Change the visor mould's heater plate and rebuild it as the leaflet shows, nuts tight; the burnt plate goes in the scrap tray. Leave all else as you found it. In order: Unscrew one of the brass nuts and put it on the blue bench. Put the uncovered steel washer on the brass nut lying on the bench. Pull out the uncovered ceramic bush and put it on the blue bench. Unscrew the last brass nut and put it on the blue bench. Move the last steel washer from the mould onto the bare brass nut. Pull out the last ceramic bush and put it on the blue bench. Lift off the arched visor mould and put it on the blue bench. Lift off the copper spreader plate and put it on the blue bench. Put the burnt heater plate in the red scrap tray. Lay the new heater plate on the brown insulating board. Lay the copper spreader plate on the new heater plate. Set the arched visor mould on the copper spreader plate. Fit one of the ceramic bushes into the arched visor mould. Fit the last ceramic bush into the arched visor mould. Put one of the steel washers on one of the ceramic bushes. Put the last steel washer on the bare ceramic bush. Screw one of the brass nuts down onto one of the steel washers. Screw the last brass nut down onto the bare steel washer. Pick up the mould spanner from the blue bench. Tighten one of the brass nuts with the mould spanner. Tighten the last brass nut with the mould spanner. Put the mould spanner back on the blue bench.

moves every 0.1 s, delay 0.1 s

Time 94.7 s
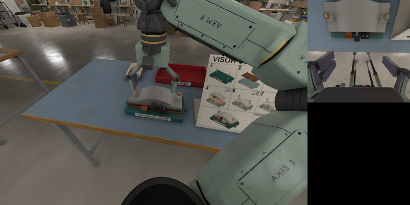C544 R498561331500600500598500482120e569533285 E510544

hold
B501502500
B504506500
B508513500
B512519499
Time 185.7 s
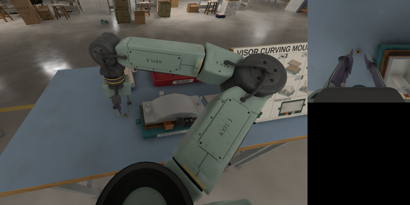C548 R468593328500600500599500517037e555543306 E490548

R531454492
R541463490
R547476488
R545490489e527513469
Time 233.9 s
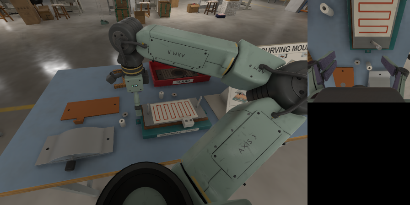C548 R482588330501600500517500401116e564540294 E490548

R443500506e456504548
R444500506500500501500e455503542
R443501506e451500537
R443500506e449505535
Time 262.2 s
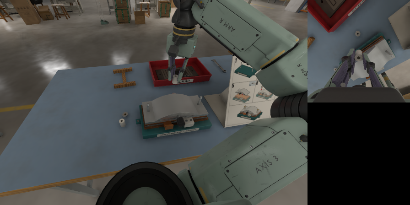C548 R520569348500600500588500453020e572542280 E490548

R549496464e513497443
R537507472e509503457
R526514481e505501465
R513516491e502500480
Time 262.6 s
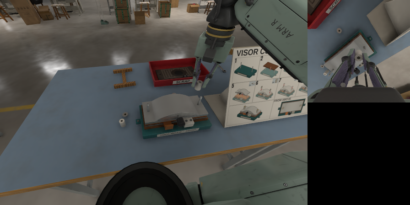C548 R541566333500600500588500453020e577541258 E490548

R505514497
R500509500
hold
hold
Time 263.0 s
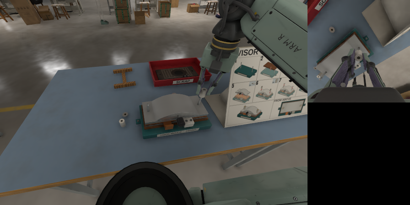C548 R545571331500600499588500453020e578542253 E490548

hold
R500501500
R501503500
R501506500
R500508500
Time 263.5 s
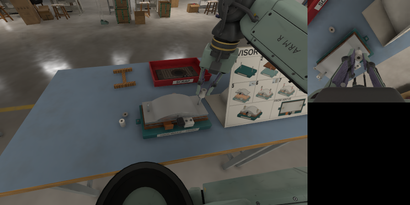C548 R545572331500600500588500453020e578542253 E490548

R499509500
R500509500
hold
R500502500
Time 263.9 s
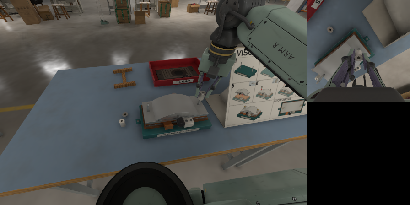C548 R545575331500600499588500453020e579544253 E490548

hold
hold
R500508500
R500516500
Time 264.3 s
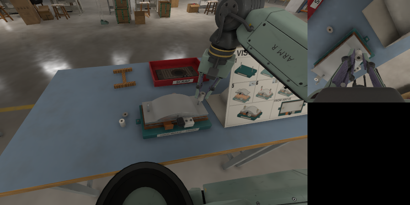C548 R545576331500600499588500453020e579544253 E490548

R500519500
R500517500
R500510500
hold
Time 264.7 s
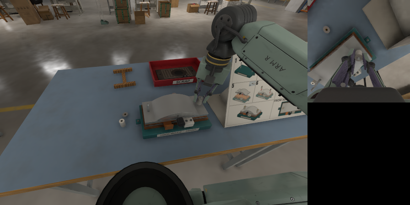C548 R545583331500600499588500453020e581548252 E490548

hold
R500500500500500500511
hold
hold
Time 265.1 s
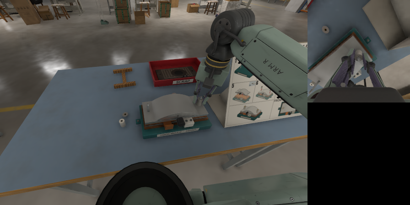C548 R545584331500600500588500453023e581548252 E490548

hold
hold
hold
R500494500
R500488500
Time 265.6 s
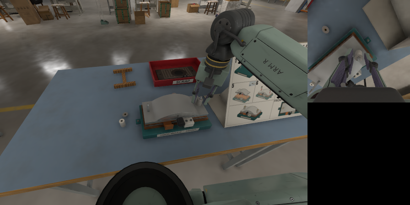C548 R545584331500600500588500453032e581548252 E490548

R500478500e495486500
R499471500500500500504
R492471498500498500500
R481478496500495500500
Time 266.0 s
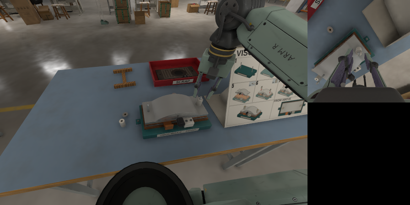C548 R544574331500600500588500453035e579544253 E490548

R464488493500491500500
R449495491500488500500e497497519
R442500490500486500500
R441501489500486500500e494499531
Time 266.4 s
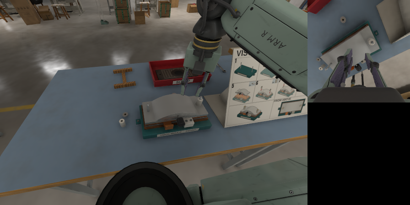C548 R531569328500600500593500463036e577540257 E490548

R441501489500486501500e492499535
R440501489500485501500e489498540
R439500489499485501500e484494543
R439501489499485501500e479493546
